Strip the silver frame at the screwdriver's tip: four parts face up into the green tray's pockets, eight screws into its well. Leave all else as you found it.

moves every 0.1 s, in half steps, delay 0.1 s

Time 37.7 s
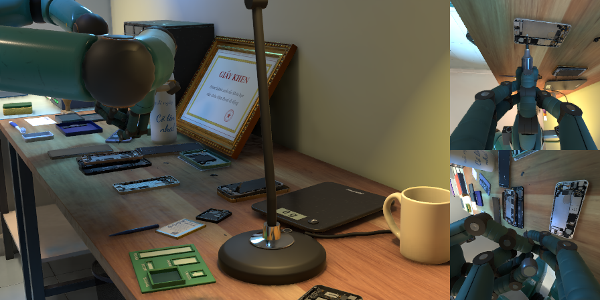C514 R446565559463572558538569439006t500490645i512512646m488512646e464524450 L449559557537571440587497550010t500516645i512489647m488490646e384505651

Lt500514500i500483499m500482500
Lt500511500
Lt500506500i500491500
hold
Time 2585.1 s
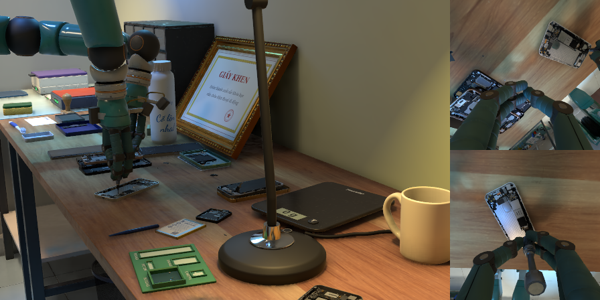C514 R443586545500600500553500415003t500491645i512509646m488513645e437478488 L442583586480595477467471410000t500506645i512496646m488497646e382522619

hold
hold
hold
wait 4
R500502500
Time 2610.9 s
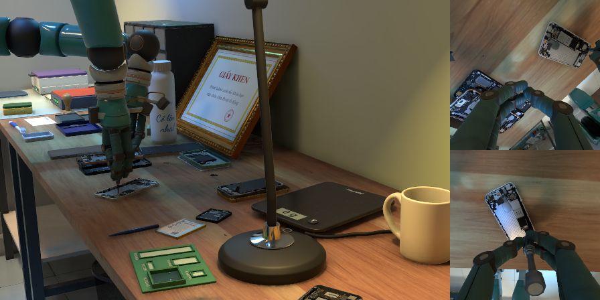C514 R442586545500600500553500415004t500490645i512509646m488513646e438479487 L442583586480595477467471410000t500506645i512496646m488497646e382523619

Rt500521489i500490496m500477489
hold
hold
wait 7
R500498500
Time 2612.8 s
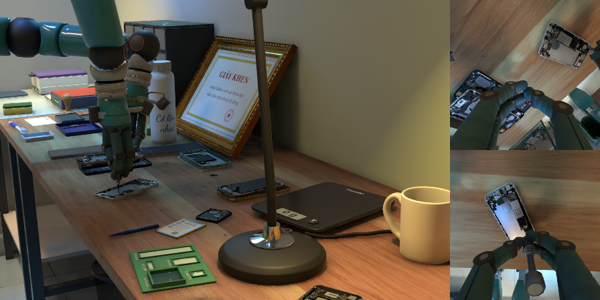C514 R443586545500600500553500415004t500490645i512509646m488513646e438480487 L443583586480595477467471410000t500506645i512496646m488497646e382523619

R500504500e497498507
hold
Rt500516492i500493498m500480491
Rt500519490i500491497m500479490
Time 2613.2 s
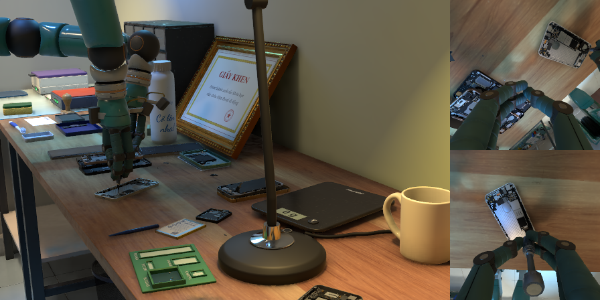C514 R443586545500600500553500415004t500491645i512509646m488513645e437479488 L442583586480595477467471410000t500506645i512496646m488497646e382523619

Rt500521489i500490496m500477489
hold
hold
hold
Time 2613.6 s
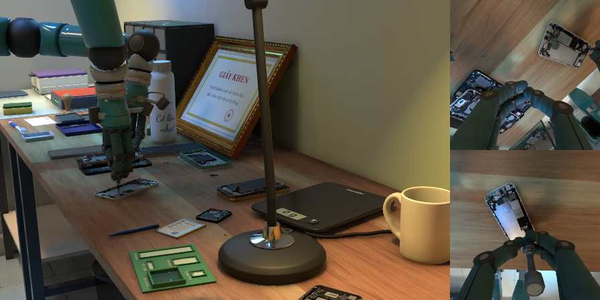C514 R443586545500600500553500415003t500491645i512509646m488513645e437479488 L442583586480595477467471410000t500506645i512496646m488497646e382523619

hold
hold
hold
hold
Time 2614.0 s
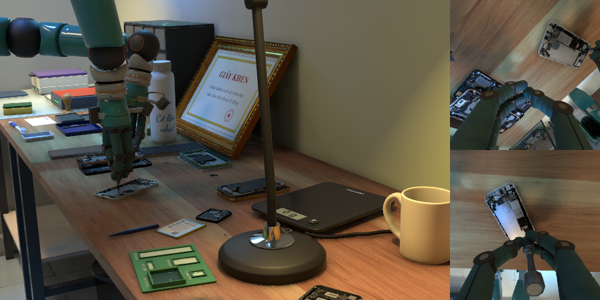C514 R443586545500600500553500415003t500491645i512509646m488513645e437479488 L442583586480595477467471410000t500506645i512496646m488497646e382523619

hold
hold
R498504500500476500500
R498504500500450500500
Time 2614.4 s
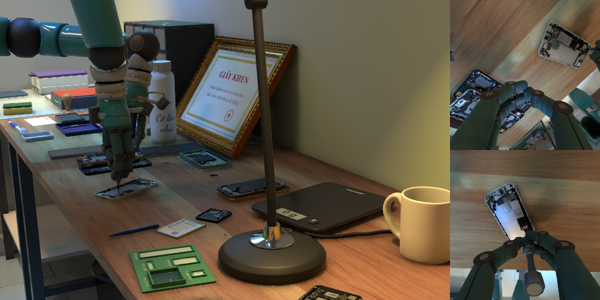C514 R443586545500600500558500419003t500491645i512509646m488513645e438479487 L442583586480595477467471410000t500506645i512496646m488497646e382523619

R498504500498432500500
R498504500498422500500e509514490
R498504498500416500500
R496504499500416500500
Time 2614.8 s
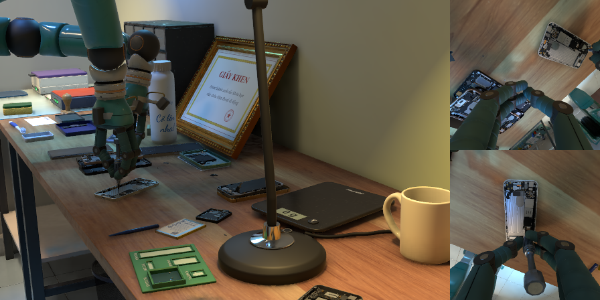C514 R442586545500600500592500461003t500491645i512509646m488513645e440482485 L442583586480595477467471410000t500506645i512496646m488497646e382523619

R497504496498416500500e509516490
R497504496498414500500
R497504496498414500500e507514491
R499504494500414500500
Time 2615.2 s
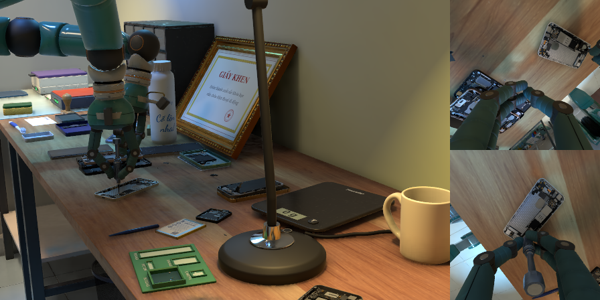C514 R442586545500600500598500521003t500491645i512509646m488513645e441485483 L442583586480595477467471410000t500506645i512496646m488497646e382523619

R499504494500416500500e506512489
R499504494498422500500
R499504496498450500500
R500504498498480500500
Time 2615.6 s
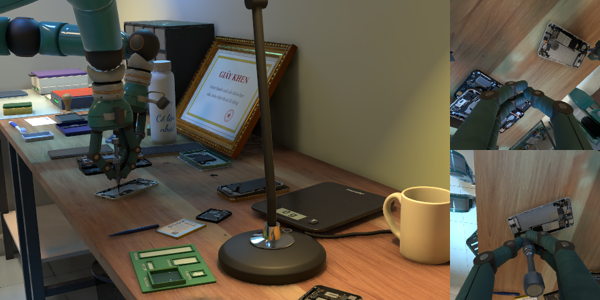C514 R442586544500600500576500565003t500491645i512509646m488513645e442487481 L442583586480595477467471410000t500506645i512496646m488497646e382523619

hold
hold
hold
hold
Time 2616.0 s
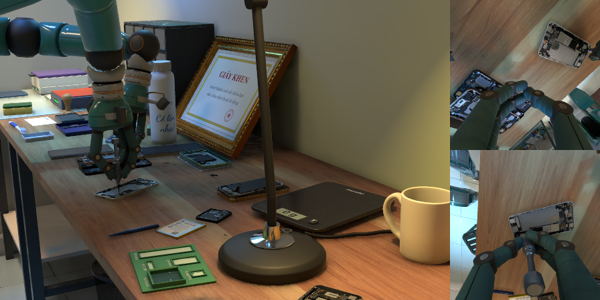C514 R442586544500600500573500568003t500491645i512509646m488513645e442488481 L442583586480595477467471410000t500506645i512496646m488497646e382523619

hold
hold
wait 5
R500500498
R500496498
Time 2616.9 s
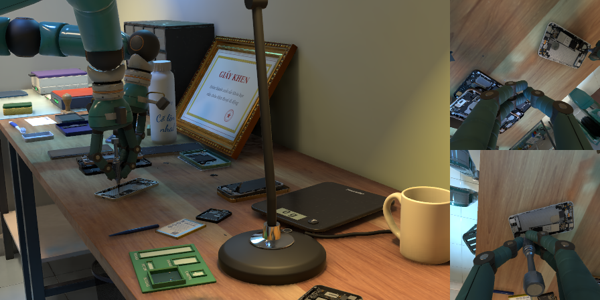C514 R442586544500600500573500568003t500491645i512509646m488513645e442488481 L442583586480595477467471410000t500506645i512496646m488497646e382523619

R498494498
R498496500t500515492i500495498m500481491
R498500500t500514493i500496498m500482492
R500504500
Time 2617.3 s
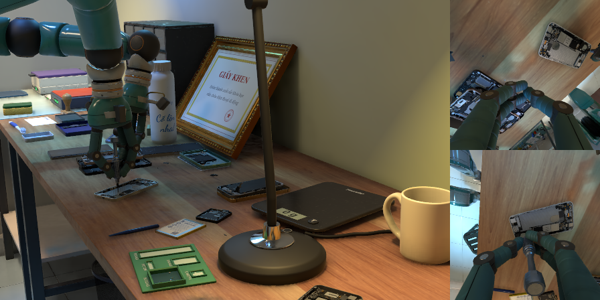C514 R441585544500600499573500568003t500490645i512509646m488513645e442487480 L443583586480595477467471410000t500506645i512496646m488497646e382523619

R500506500
hold
R500504500
hold
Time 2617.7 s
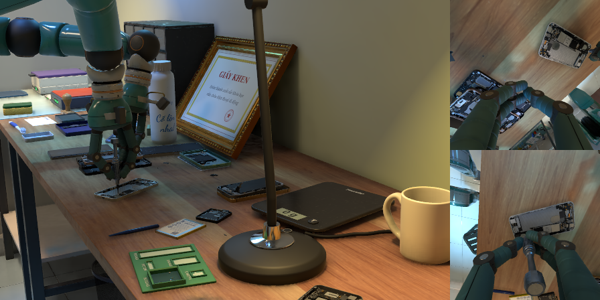C514 R441586544500600499573500568004t500490645i512509646m488513645e442488481 L443583586480595477467471410000t500506645i512496646m488497646e382523619

R500504500t500515492i500494498
Rt500518491i500492497m500480490
Rt500520490i500491497m500478490
Rt500520489i500490496m500477489
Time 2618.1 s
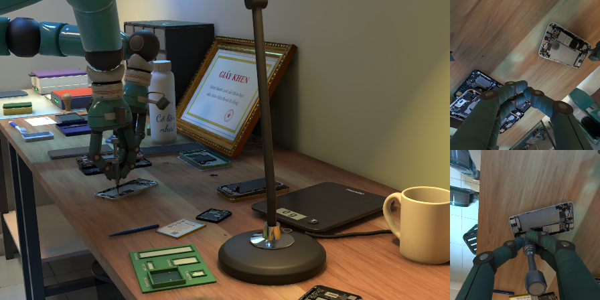C514 R441586544500600499573500568003t500491645i512509646m488513645e442488481 L442583586480595477467471410000t500506645i512496646m488497646e382523619

hold
hold
hold
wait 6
R500498500
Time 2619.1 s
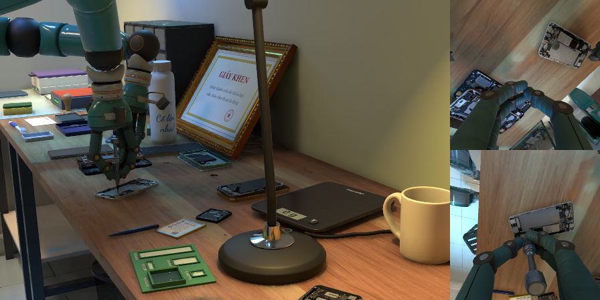C514 R441586544500600499573500568003t500491645i512509646m488513645e442488481 L442583586480595477467471410000t500506645i512496646m488497646e382523619

R500494500
Rt500518491i500492497m500479490
Rt500514493i500496498m500482492
R500500500
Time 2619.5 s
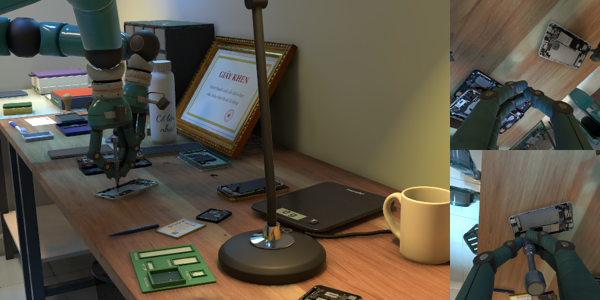C514 R441585544500600499573500568003t500491645i512509646m488513645e442487481 L443583586480595477467471410000t500506645i512496646m488497646e382523619

R500502500
R500504500
R500506500
hold
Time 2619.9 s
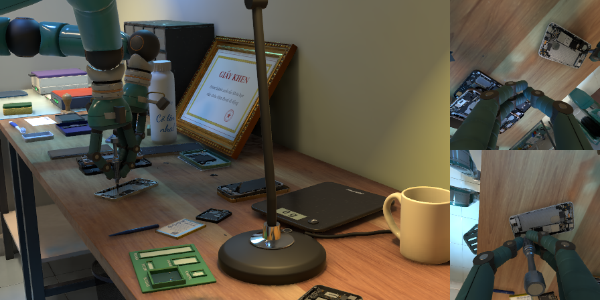C514 R441585544500600499573500568004t500490645i512509646m488513645e442488481 L443583586480595477467471410000t500506645i512496646m488497646e382523619

R500504500
Rt500516492i500493498m500481491
Rt500515493i500494498m500481492
Rt500517491i500493497m500480490
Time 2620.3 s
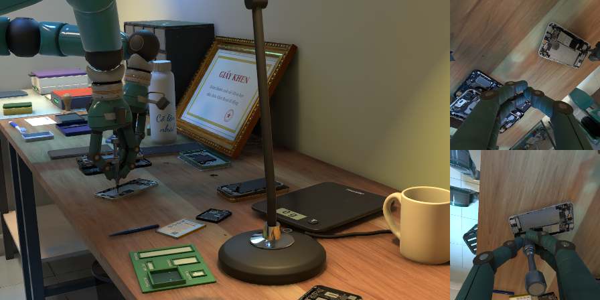C514 R441586544500600499573500568003t500490645i512509646m488513645e442488481 L442583586480595477467471410000t500506645i512496646m488497646e382523619

Rt500520490i500491497m500478490
Rt500521489i500490496m500477489
hold
hold
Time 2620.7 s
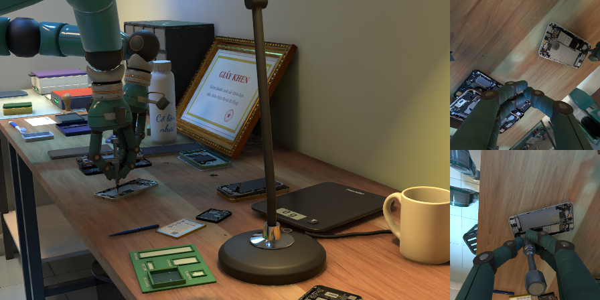C514 R441586544500600499573500568003t500491645i512509646m488513645e442488481 L442583586480595477467471410000t500506645i512496646m488497646e382523619

hold
hold
hold
hold
hold
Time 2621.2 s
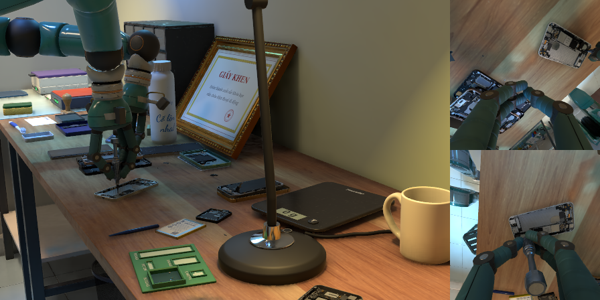C514 R441586544500600499573500568003t500491645i512509646m488513645e442488481 L442583586480595477467471410000t500506645i512496646m488497646e382523619

hold
hold
R500498498
R500494498
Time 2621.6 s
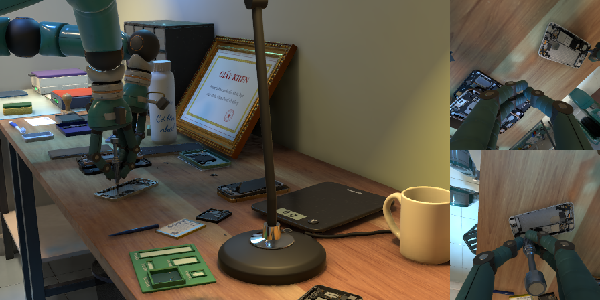C514 R441586544500600499573500568003t500491645i512509646m488513645e442488481 L442583586480595477467471410000t500506645i512496646m488497646e382523619

R502494500t500518491i500492497m500479490
Rt500514493i500496498m500482492
R500500502
R500504500
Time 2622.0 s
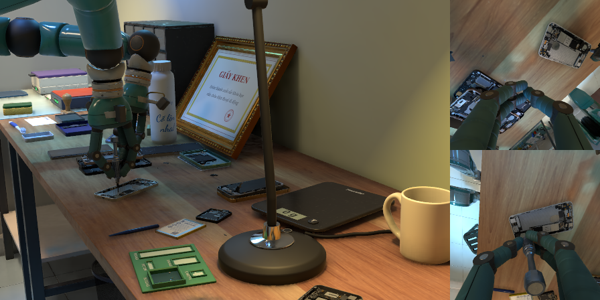C514 R441585544500600499573500568004t500490645i512509646m488513645e442487480 L443583586480595477467471410000t500506645i512496646m488497646e382523619

R500504500
R500504500
R500504500
R500504500
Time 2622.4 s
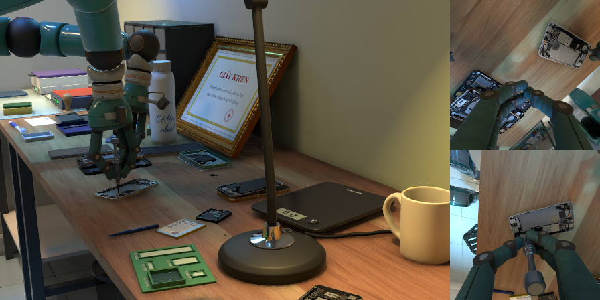C514 R441586544500600499573500568004t500490645i512509646m488513645e442488481 L443583586480595477467471410000t500506645i512496646m488497646e382523619

hold
Rt500516492i500493498m500481491
Rt500519491i500492497m500479490
Rt500521489i500490496m500478489
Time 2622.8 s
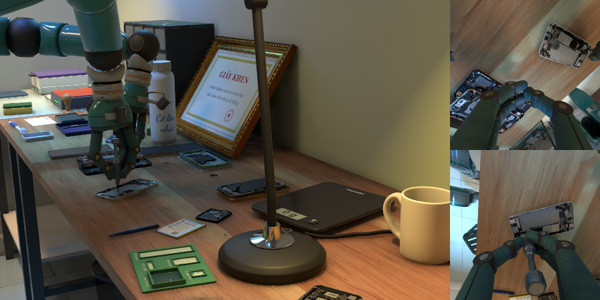C514 R441586544500600499573500568003t500490645i512509646m488513645e442488481 L442583586480595477467471410000t500506645i512496646m488497646e382523619

hold
hold
hold
hold
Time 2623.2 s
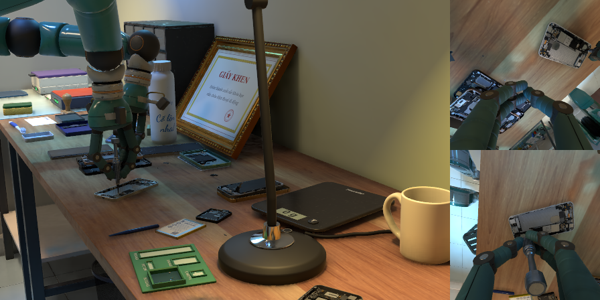C514 R441586544500600499573500568003t500491645i512509646m488513645e442488481 L442583586480595477467471410000t500506645i512496646m488497646e382523619

hold
hold
hold
hold
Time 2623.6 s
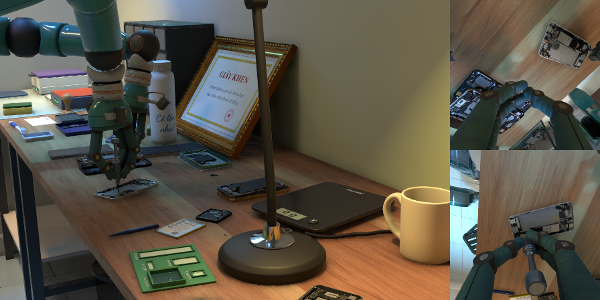C514 R441586544500600499573500568003t500491645i512509646m488513645e442488481 L442583586480595477467471410000t500506645i512496646m488497646e382523619

hold
hold
R500504498500470500500e500498498
R500504498500438500500
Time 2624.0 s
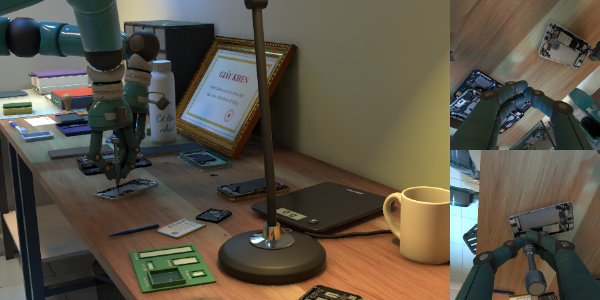C514 R441586544500600500567500574003t500491645i512509646m488513645e442488481 L442583586480595477467471410000t500506645i512496646m488497646e382523619

R501504496500414500500
R503504495498402500500e506516489
R503504495498396500500
R504504497498394500500e505514493
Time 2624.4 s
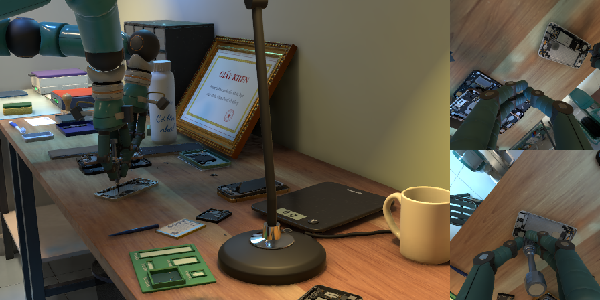C514 R442586544500600500506500600003t500491645i512509646m488513645e444491478 L442583586480595477467471410000t500506645i512496646m488497646e382524619

R504504497498394500500
R504504497498394500500e504512497
R504504497498394500500
R504504499500400500500
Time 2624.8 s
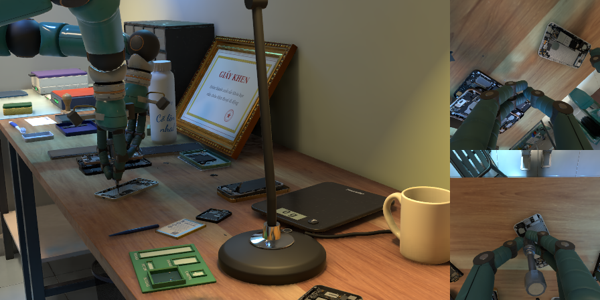C514 R442586543500600500435500576003t500491645i512509646m488513645e444493477 L442583586480595477467471410000t500506645i512496646m488497646e382523619

R504504499500436500500e502508500
hold
hold
hold
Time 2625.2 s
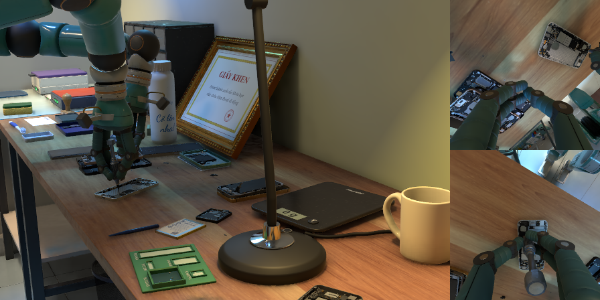C514 R443586543500600500416500555003t500491645i512509646m488513645e445494476 L442583586480595477467471410000t500506645i512496646m488497646e382523619

hold
hold
hold
hold
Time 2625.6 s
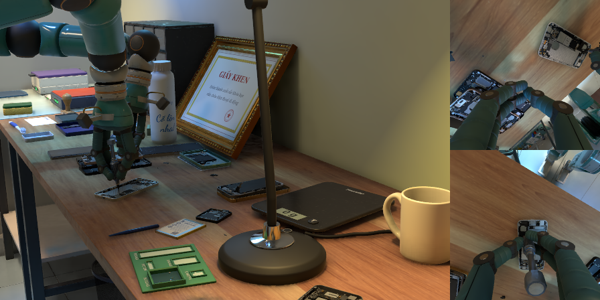C514 R443586543500600500416500555003t500491645i512509646m488513645e445494476 L442583586480595477467471410000t500506645i512496646m488497646e382523619

hold
hold
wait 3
R500498498
R500494498
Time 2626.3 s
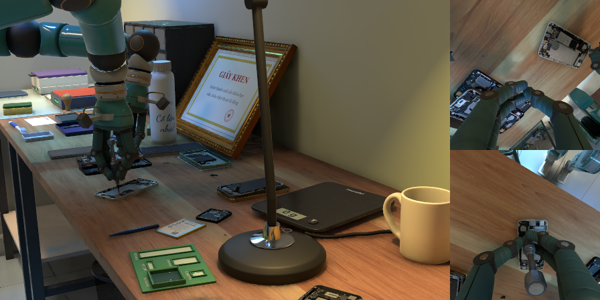C514 R443585543500600500416500555003t500491645i512509646m488513645e445493476 L442583586480595477467471410000t500506645i512496646m488497646e382523619

Rt500518491i500492497m500479491
R500498500500498500500t500514493i500495498m500482492
hold
R498500500
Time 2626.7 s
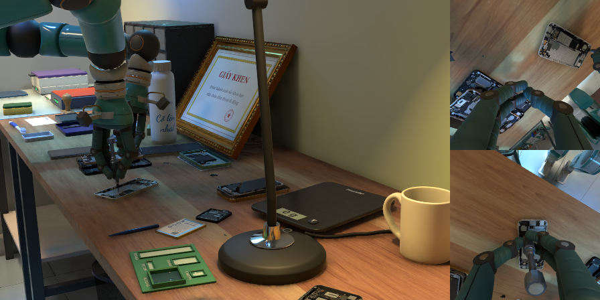C514 R443585543500600500416500554004t500490645i512509646m488513645e445493476 L443583586480595477467471410000t500506645i512496646m488497646e382523619

R498502500
hold
R500504500
R500504500
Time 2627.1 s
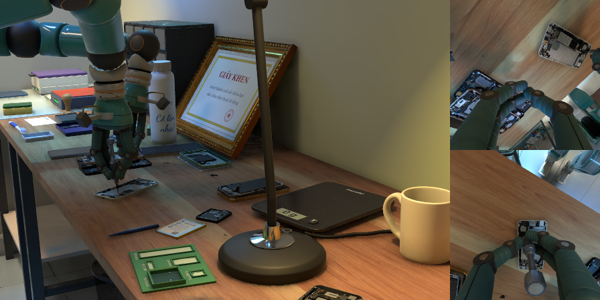C514 R443585543500600500416500554004t500490645i512509646m488513645e445494476 L443583586480595477467471410000t500506645i512496646m488497646e382523619

R500504500
R500504500
Rt500515493i500494498
Rt500517492i500492497m500480491
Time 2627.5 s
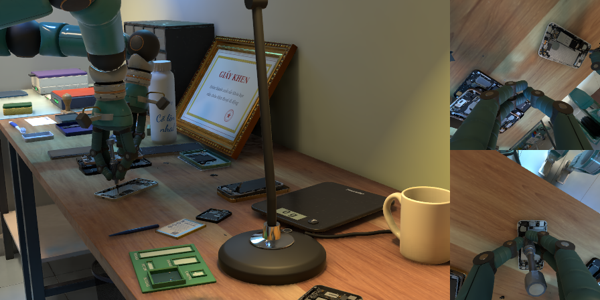C514 R443586543500600500416500554004t500490645i512509646m488513645e445494476 L442583586480595477467471410000t500506645i512496646m488497646e382523619

Rt500520490i500491496m500478490
Rt500521489i500490495m500477489
hold
Ri500490496
